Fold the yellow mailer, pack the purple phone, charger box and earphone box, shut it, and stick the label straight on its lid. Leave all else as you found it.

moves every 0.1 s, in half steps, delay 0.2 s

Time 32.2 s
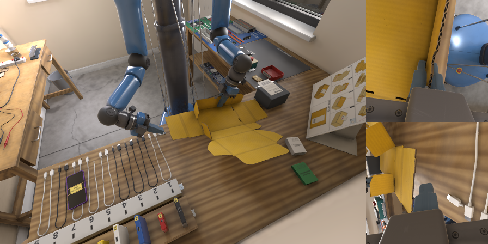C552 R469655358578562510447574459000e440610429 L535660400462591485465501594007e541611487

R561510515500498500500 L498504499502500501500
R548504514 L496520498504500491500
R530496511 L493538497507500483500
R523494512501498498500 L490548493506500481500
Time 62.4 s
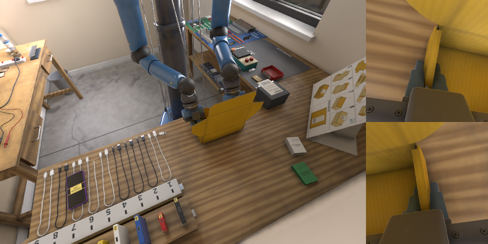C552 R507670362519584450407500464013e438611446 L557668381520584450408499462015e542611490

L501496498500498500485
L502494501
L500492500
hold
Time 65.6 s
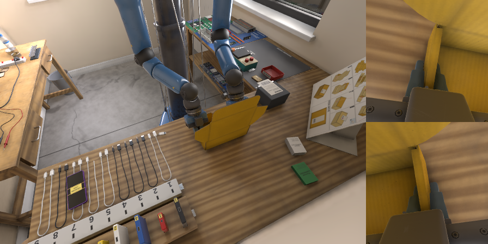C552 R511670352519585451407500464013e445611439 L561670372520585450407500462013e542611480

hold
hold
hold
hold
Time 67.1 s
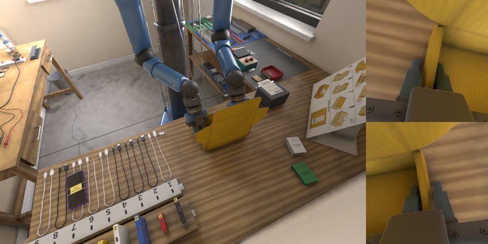C552 R510661353519585451407500464024e444611441 L561670372520585451408499461024e542611479

R460450522503478519504
R431480514504462530500
R409496509505448539500
R405504509509442541500
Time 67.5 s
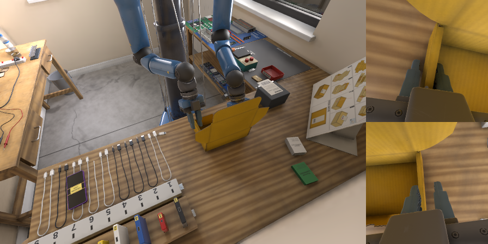C552 R501648358516588455415488448026e441611444 L561670372520585451408499461024e542611479

R412506512510440537505
R419510515514438534500
R426516516516436533500
R430530516523436527500
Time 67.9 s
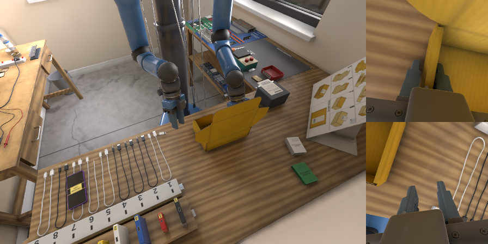C552 R481649360508594467453475415033e439611448 L561670372520585451408499461024e542611479

R436544518529438523503
R442554519532440518500
R451556518534444512500
R469536511522466505500
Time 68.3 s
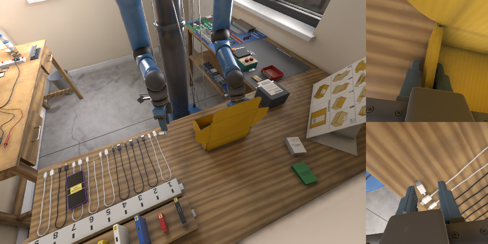C552 R467658364502599490502490401036e441611446 L561670372520585451408499461024e542611479

R490510502508488501500
R499500502
hold
hold
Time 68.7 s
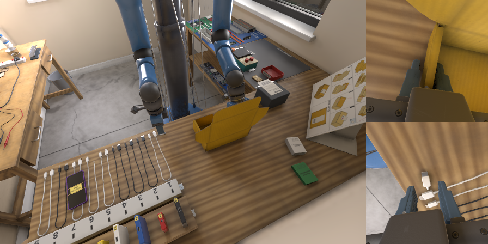C552 R463663366500600501518500402036e443611443 L561670372520585451408499461024e542611479

hold
R500530500500500500497
R500556500
R500550500
R500532500
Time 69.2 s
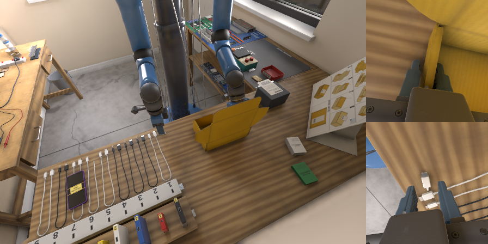C552 R463667366500600501518501402035e442611443 L561670372520585451408499461024e542611479

R500516500
hold
hold
R500500500500500500497
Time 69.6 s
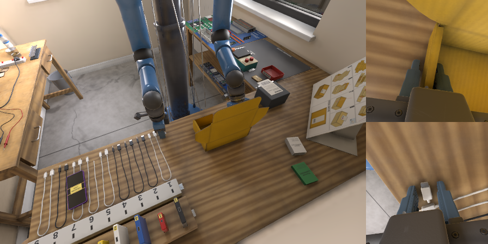C552 R463673366500600501518500402033e442611443 L561670372520585452408499461024e542611479

hold
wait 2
R500498500500500500497
hold
R500500500500500500497
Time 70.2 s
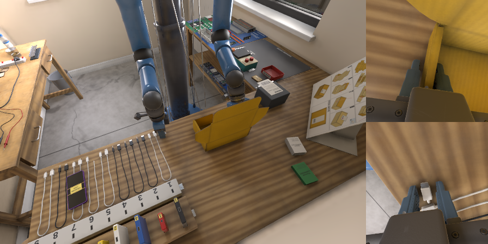C552 R463673366500600500518500402027e442611443 L561670372520585452408499461024e542611479

hold
R500500500500500500497
hold
R500500500500500500497
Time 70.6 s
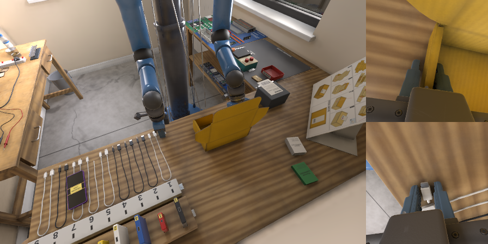C552 R463673366500600500518500402021e442611443 L561670372520585452408499461024e542611479

hold
R500500500500500500497
hold
R500500500500500500497
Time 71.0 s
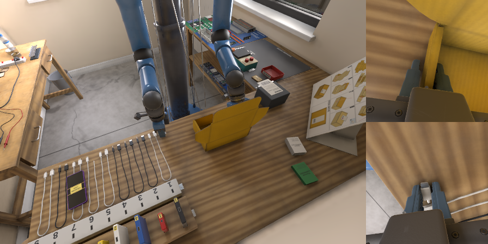C552 R463673366500600500518500402015e442611443 L561670372520585452408499461024e542611479

hold
R500500500500500500497
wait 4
R500498500
hold
hold
hold
R506492502
R515484506
R532486512
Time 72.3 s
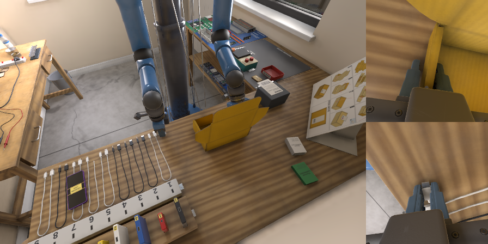C552 R463673366500600500518500402014e442611443 L561670372520585452408499461024e542611479

R545494517
R549502519
R545508517
R530512511
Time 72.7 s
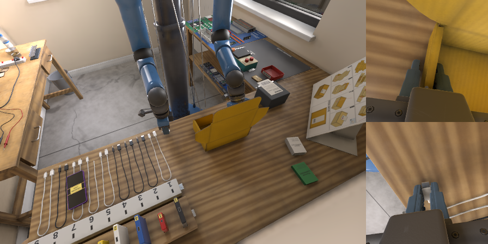C552 R471671369500600500518500402014e442611444 L561670372520585452408499461024e542611479

R514512504500500500515
hold
hold
hold
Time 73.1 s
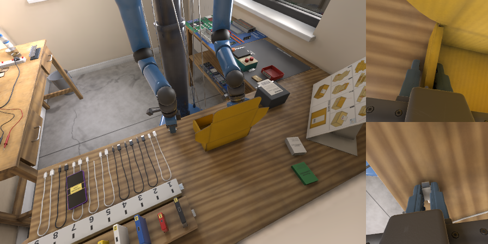C552 R476673371500600500518500402014e442611443 L561670372520585452408500461024e542611479

R500500500
hold
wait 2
R500482500 L500494500
R499458502 L500486500
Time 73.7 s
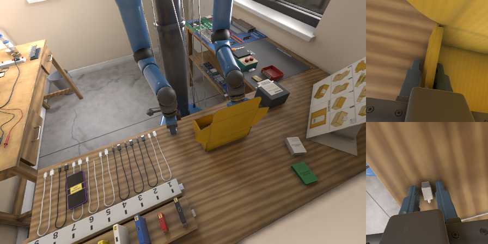C552 R476673371500600500518500402029e442611443 L561670372520585452408499461024e542611479

R498420504 L499476502
R497390507500502500505 L498466504
R492400508498506499500 L496450509
R481432505499512497511 L493436517
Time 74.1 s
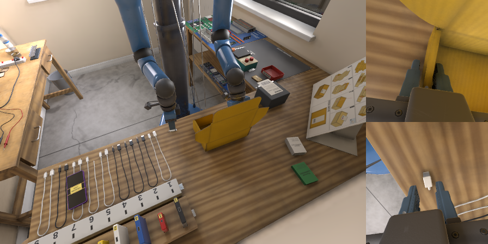C552 R476657372500600500517500401029e442611443 L561665372520585451408500461024e542611480

R437466484497528497500 L491432520
R394492463496542494512 L492436518
R378502459494548493500 L497454516501498498500
R380502459493548495506 L507474514503498499508
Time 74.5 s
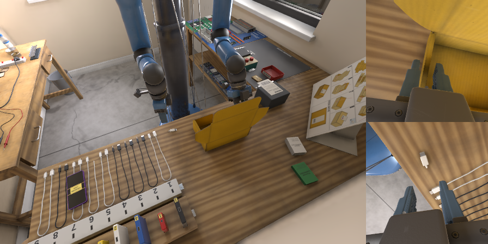C552 R463647368503600497497497400046e442611445 L559651376520585451408499461024e542611484

R385502459493546497500 L533488519505498498500
R387502460493544497506 L559494525507498499513
R387502460493542497500 L566498528509498499500
R387502460493540497506 L562500527510498498506
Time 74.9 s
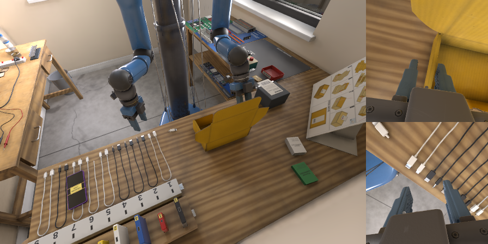C552 R437648360506599490463493407058e443611442 L566647381522586454409502459037e542611485

R385502459492536499500 L559498525512498498500
R385502459492534499506 L559498525511500500509
R387502460493532497500 L559498525513504501500
R387500460494530498507 L557500524514510502508
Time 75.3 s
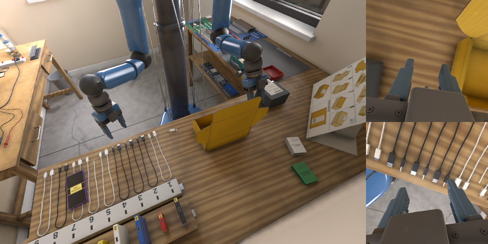C552 R412648351505598483438490422070e439610432 L580647386522589461409505459052e542611483

R387500460496528498500 L554500517515516504500
R387502460497526497506 L548504505517522505505
R383502458501524494500 L541508481517524507500
R381500458504522491500 L533512458518524510500
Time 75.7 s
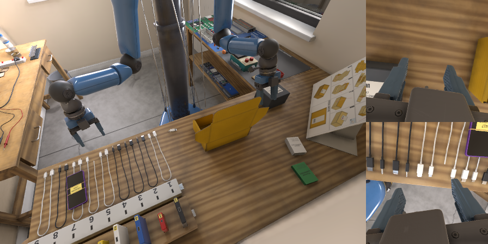C552 R387649342505598479423490437083e428607420 L591647390515594470404506471066e546611476

R385500459505520489500 L530514445518522510500
R399500466505518489500 L527514446517520512500
R440498478502512494500 L515508470
R481498494500504500503 L506502492504502502503
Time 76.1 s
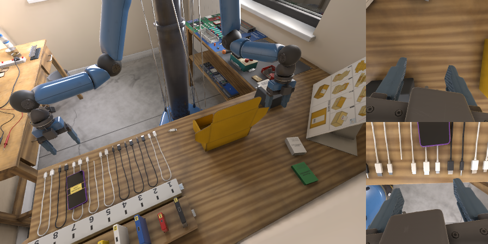C552 R363649334510598482414500450083e410596405 L598651379503598481401501489066e557606459

L500500504500500500500
hold
hold
hold
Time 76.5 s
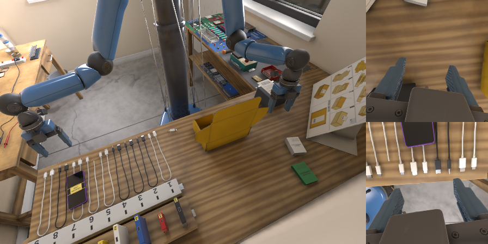C552 R360649333510598481413500451083e408595403 L599651379502598482400500490069e558605457

hold
hold
hold
hold
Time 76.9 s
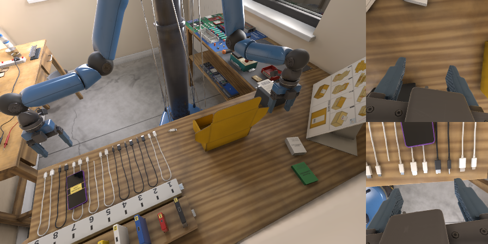C552 R360649333510598482413500451086e408595403 L599651378502598482400500490069e558605457

hold
hold
L500498500
hold
hold
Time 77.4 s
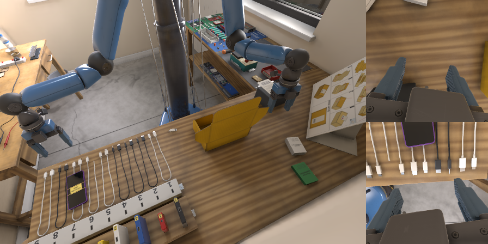C552 R360649333510598482413500451086e408595403 L599651378502598482401500490069e558605457

hold
B502499500
B507500500
L501500498 B514501500
B521502500
